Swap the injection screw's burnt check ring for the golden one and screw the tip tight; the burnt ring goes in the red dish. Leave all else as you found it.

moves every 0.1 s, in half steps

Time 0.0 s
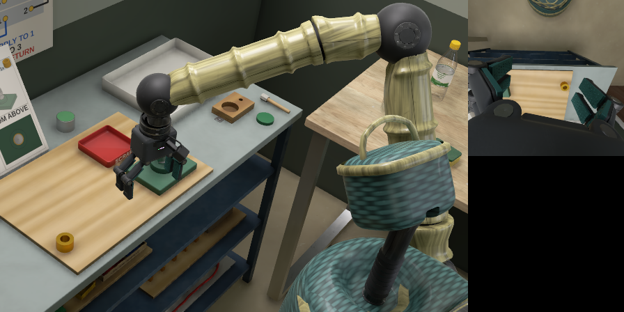C539 R493758534500600500423500437112e604655549

hold
R502500510500510500500
R502498527500526500500
R505498550499552502500
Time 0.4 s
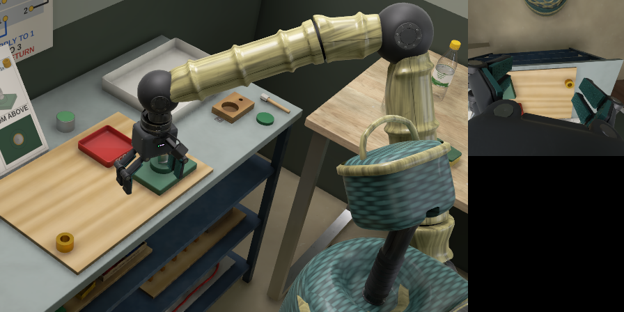C539 R494758538500600500415500448112e604654547

R508500573500576500500e507486473
R510500593500594500500e501484466
R509498606500606500500e492484457
R510498611500614500500e482488455
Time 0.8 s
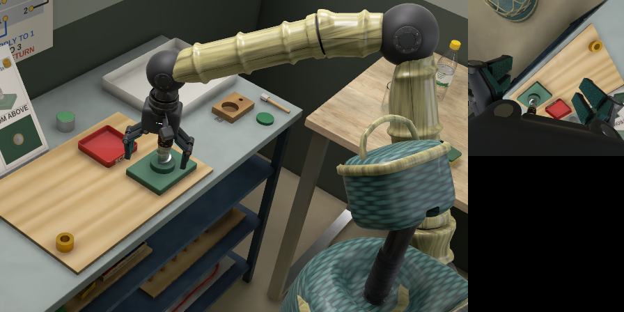C539 R496758559500600499402500519112e604651541

R511500611502616501500e471494455
R511502613503614499500e461498459
R511502613501614498500e450504464
R511506613500616500500e443510470
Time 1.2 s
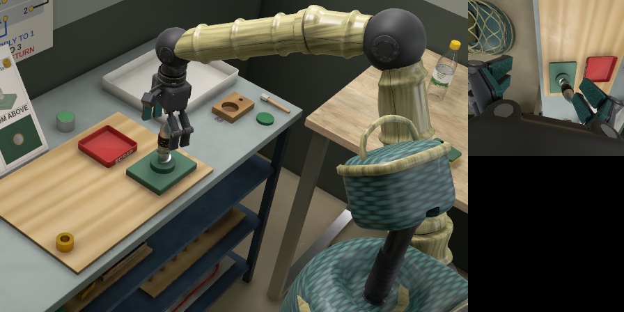C539 R498758584500600499451501587112e597651533

R511508611502614501500e438518476
R511510607503608499500e437524484
R510512600503602499500e436528492
R507516581503580499500
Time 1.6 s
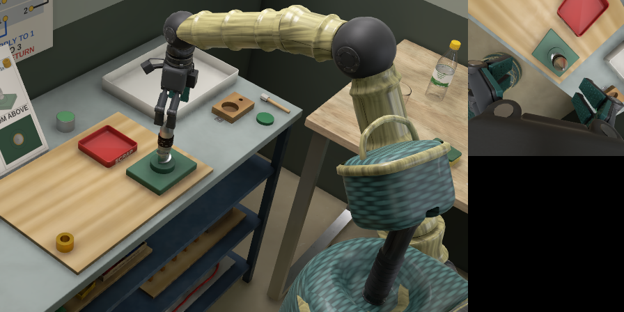C539 R501760606500600499528501596112e584656530

R505518559502550501500
R504516536502526501500
R504512517
R500508504
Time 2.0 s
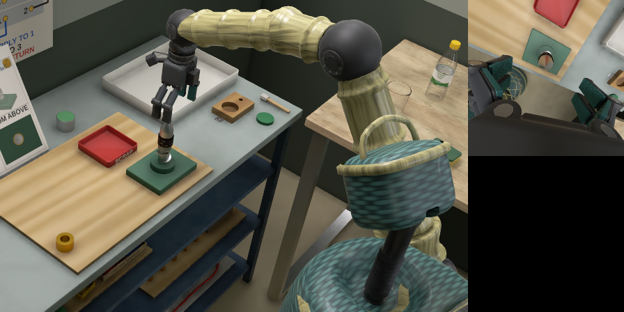C539 R502763613500600500545500589112e578659532

R498506499
hold
hold
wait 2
R498502499500500500485
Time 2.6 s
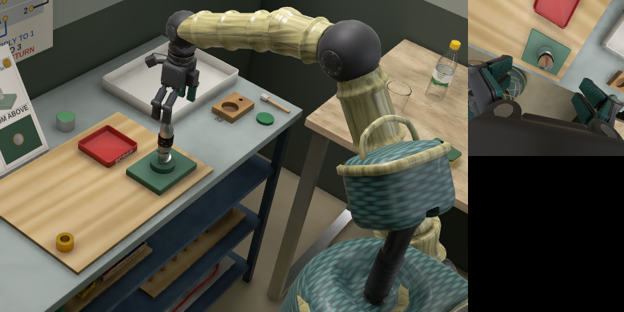C539 R501764613500600500544500590112e578659532

R494514500
R489526500500500500468
R487534501
R489534500500500500480
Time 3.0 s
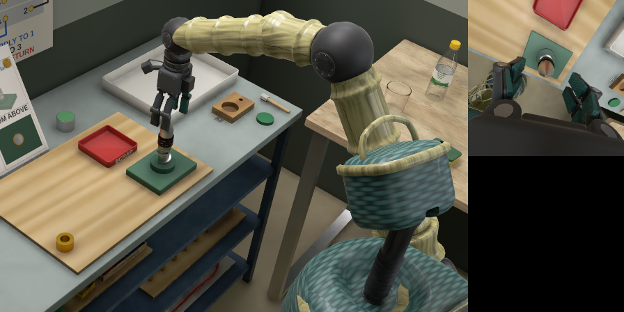C539 R499769613500600500544500590080e575661534

R494538500
R498542499500500500488e490512513
R500540500e495510513
R502532501e494508508
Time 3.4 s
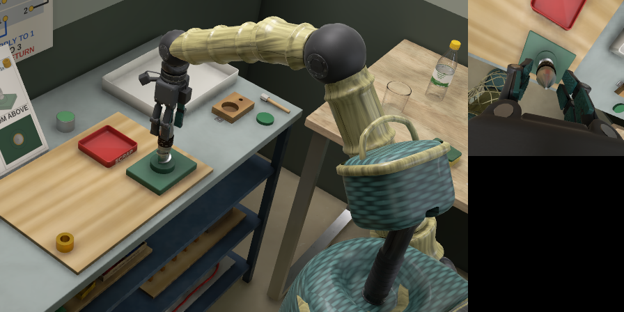C539 R499778613500600500544500590056e573664536

R501518498e496504505
hold
hold
R502498501500500500460
R500500500500500500460
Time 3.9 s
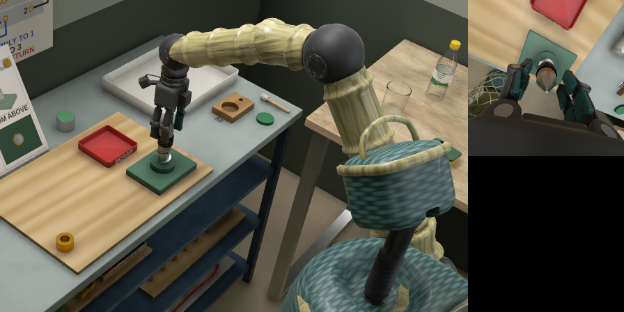C539 R499780613500600500544500590056e572664537

R500500500500500500460
R500500500500500500460
R499500497500500500490
R499500497500500500490
R499500497500500500490
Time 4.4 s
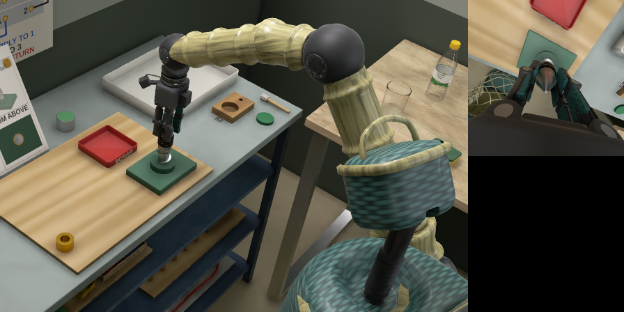C539 R499780613500600500544500590032e572664537

hold
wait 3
R501500498500468500500
R501500498500436500500
R500500500500410500500e550496556
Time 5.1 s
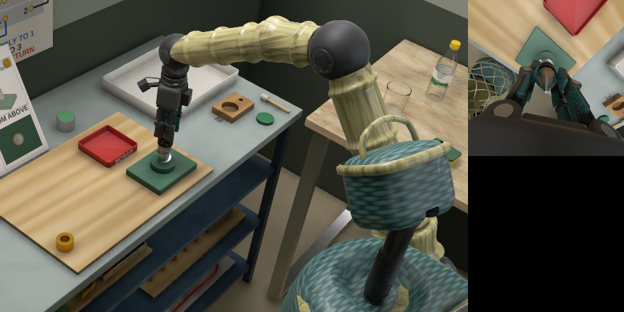C539 R499780613500600500515500599032e575664540

R500500500500392500500
R500500500500386500500e560504573
R501500498500388500500
R501500498500388500500e556514572
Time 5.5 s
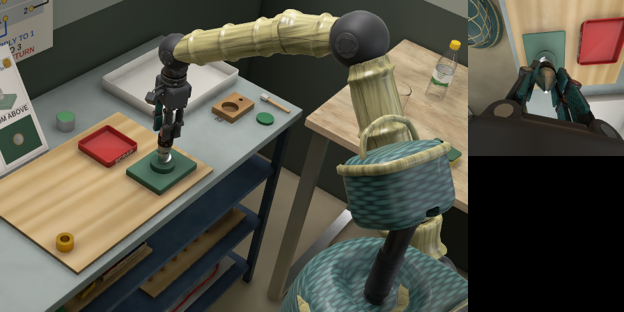C539 R499780613500600500445500584032e587665554

R501502498500388500500
R502502501500388500500e554526573
R502502501500388500500
R502502501498388499500
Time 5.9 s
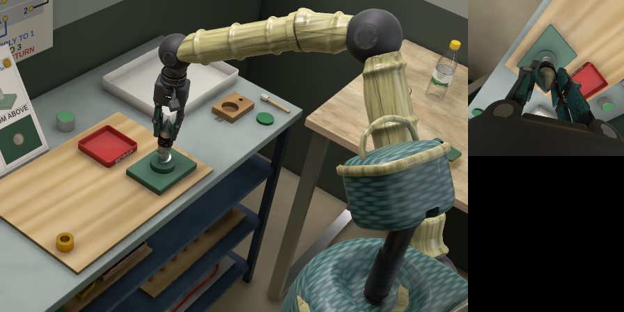C539 R499779613500600501400500504032e598669569

R503502499498388499500e543538568
R503502499498388499500
R503504499498388499500e536544563
R503504499498388499500
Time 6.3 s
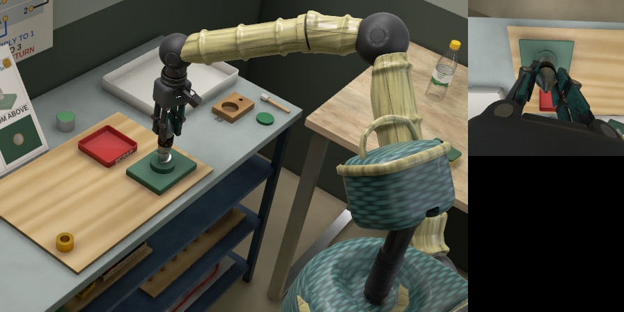C539 R499779613500600500430500428032e607677582

R503504499498388499500e529548554
R503504499501388498500
R503504499501388498500e524548547
R503504499501388498500
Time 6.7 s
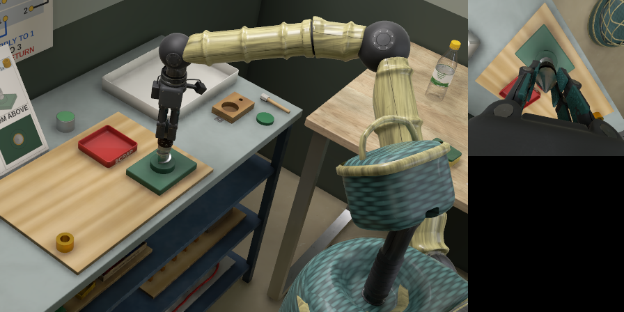C539 R499779613500600500507500400032e613687592

R503504499500388500500
R503506499500388500500e517546537
R503506499500388500500
R503506499500390500500e512544533
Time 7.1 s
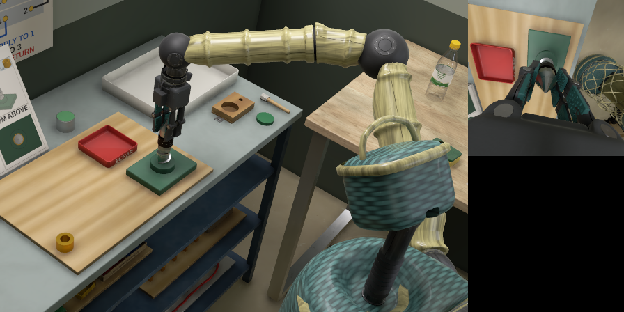C539 R499779613500600500572500431032e616696600

R503506499500392500500
R503506499500392500500e508540527
R503506499500394500500
R503506499500394500500e506538522
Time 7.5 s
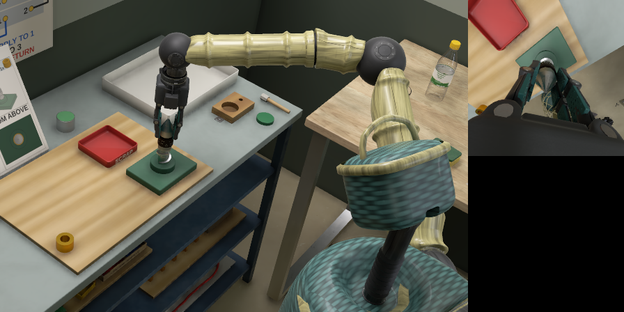C539 R499779613500600500599500514032e618704605

R503506499500394500500
R503506499500392500500e505536519
R503506499501392498500
R503506499500402500500e504534517
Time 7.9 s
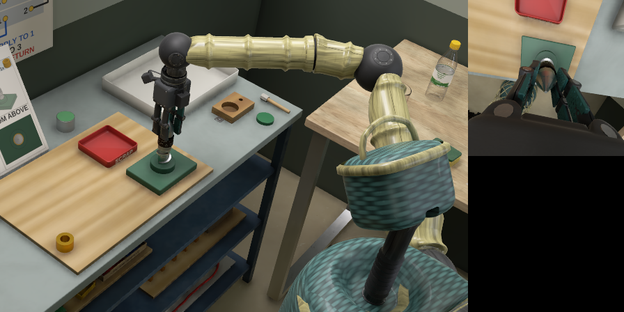C539 R499778613500600500567500575032e619711609

R503506499500416500500
R503506499501442498500
R503506499501474498500
hold
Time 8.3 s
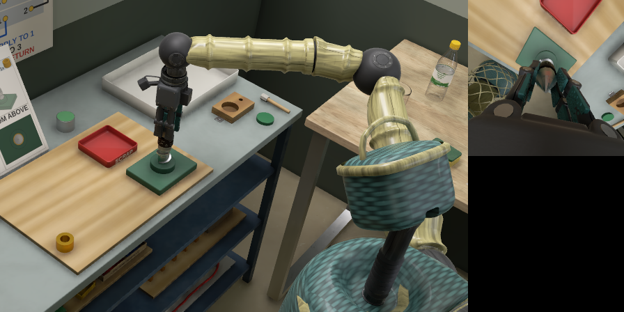C539 R499778613500600500528500596032e619714611

hold
R500500500500500500500
hold
hold
hold
R500500500500500500500
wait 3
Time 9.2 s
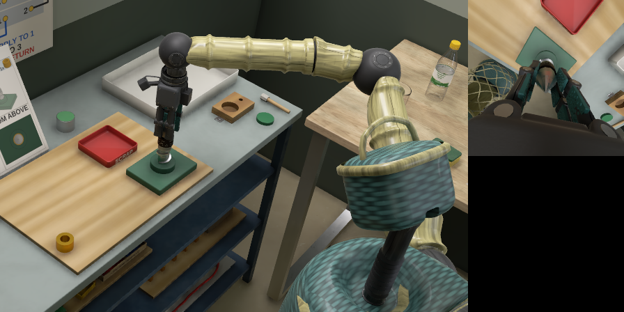C539 R499778613500600500527500596032e619714611

R500500500500502500513
hold
hold
R499500497500500500500
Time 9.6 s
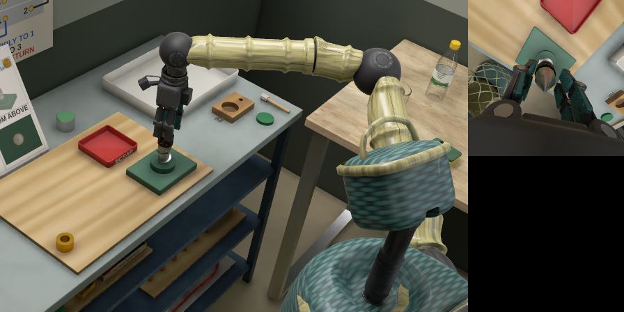C539 R499778613500600500528500596046e620714611

hold
R501502498500524500500
R503506499501556498500
R501504498501580498500e498480490
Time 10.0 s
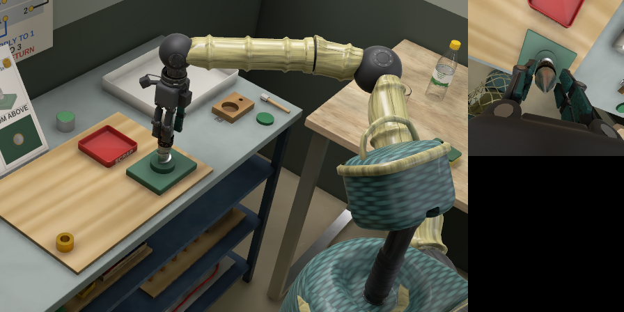C539 R499779613500600500553500585046e619712610

R499498497500596500500
R500496500500604500500e498470484
R500496500500608500500
R498496499500608500500e495466481
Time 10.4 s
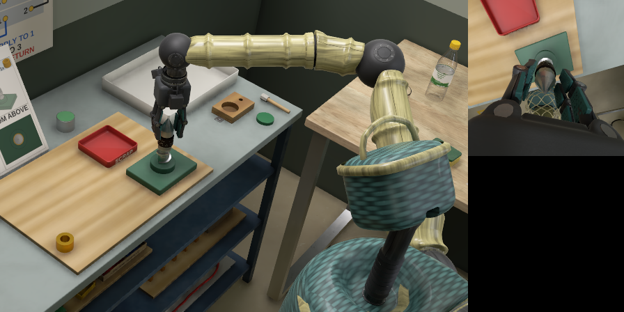C539 R499779613500600500597500523046e618706606

R498498499500606500500
R500498500500606500500e494466478
R501498498500606500500
R501500498500608500500e491464475
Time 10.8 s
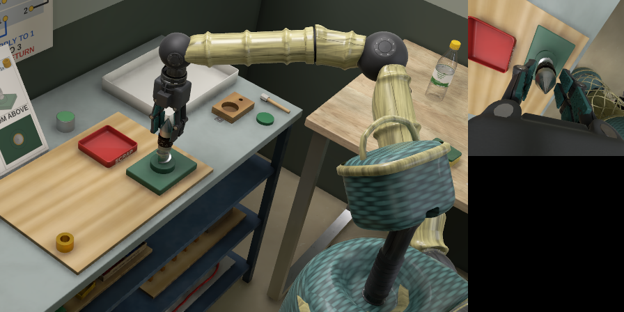C539 R499779613500600500585500447046e617698601

R500498500500610500500
R500500500500612500500e485460468
R498498499501612498500
R501498498501612498500e481458464
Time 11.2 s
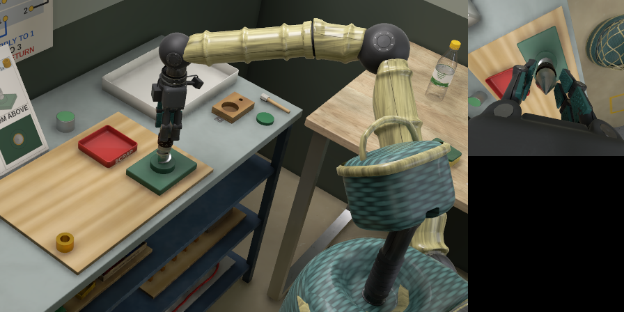C539 R499779613500600500527500404046e614690594

R499498497500612500500
R500500500500612500500e479458458
R500498500500612500500
R498498499500610500500e474458450
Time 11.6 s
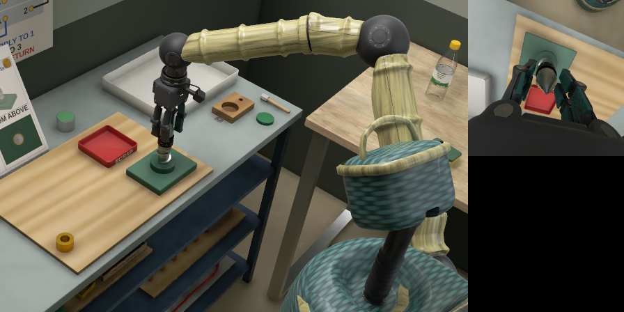C539 R499779613500600500438500422046e609680585

R499498497502612501500
R500498500500612500500e467462445
R500498500500612500500
R500500500500612500500e460468440
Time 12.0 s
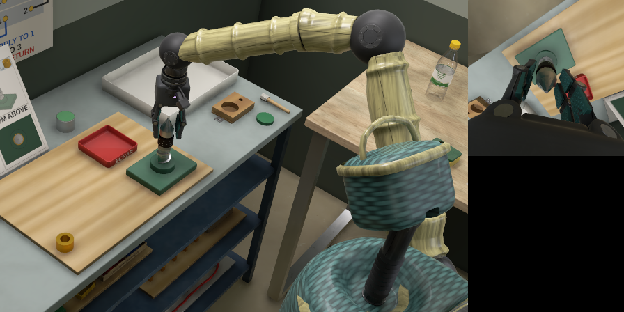C539 R499779613500600500400500495046e601672573

R501498498500612500500
R501498498500610500500e455474437
R498498499500610500500
R500500500500612500500
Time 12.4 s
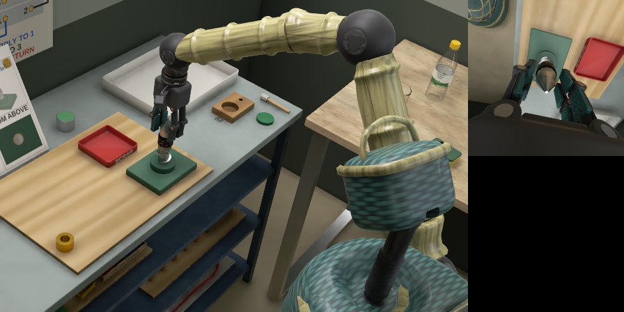C539 R499779613500600500429500570046e592666559

R500498500500612500500e446486432
R499498497500612500500
R500500500500610500500e444496433
R500500500500604500500
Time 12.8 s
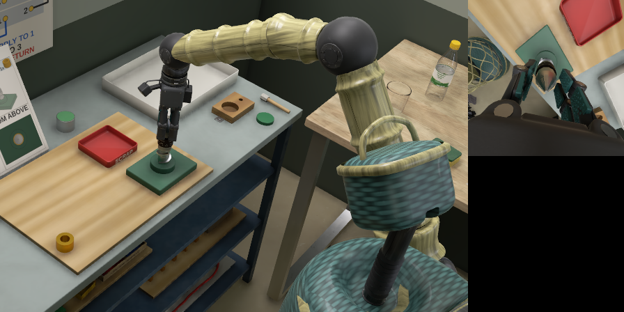C539 R499779613500600500505500600046e579664544

R500500500500592500500
R501500498500568500460e464506461
R498500499500534500460
R500500500500510500460
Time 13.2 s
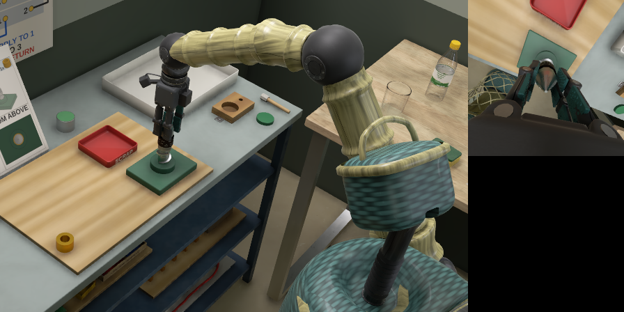C539 R499779613500600500544500590033e572665536

R500500500500500500490
R500500500500486500490
R500500500500458500490
R500500500501430498500
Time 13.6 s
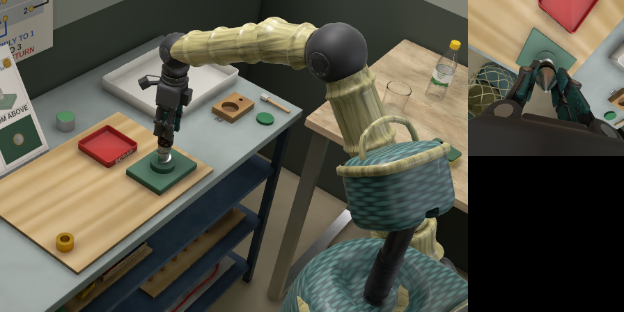C539 R499779613500600500525500597033e574664538

R500500500501406498500e549496558
R500500500500392500500
R500500500500388500500
R500500500500388500500e559510571
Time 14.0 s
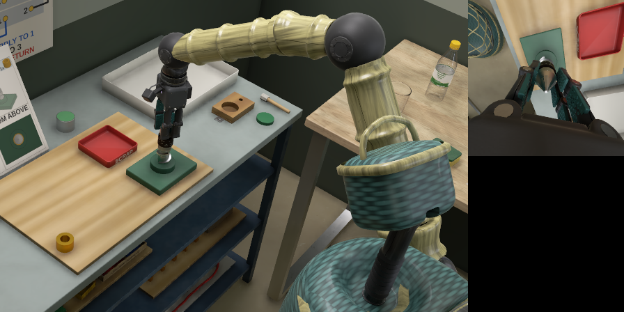C539 R499779613501600500448500586033e584664550

R500500500499388502500
R500500500499388502500
R500500500500390500500e552524572
R501500498500388500500
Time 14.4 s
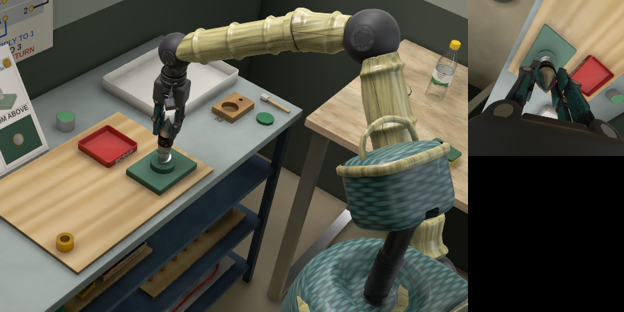C539 R499779613501600501404500529033e596668565

R501500498498388499500
R501500498498388499500e543538568
R501502498498388499500
R501502498498388499500
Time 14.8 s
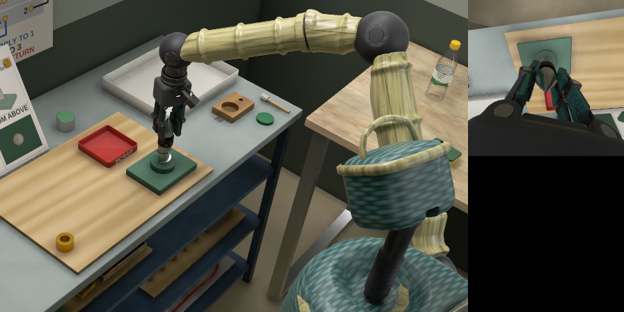C539 R499779613500600501421500439033e606675579

R501502498498388499500e530546556
R501502498499388497500
R502502501499388497500e525548550
R501502498500388500500
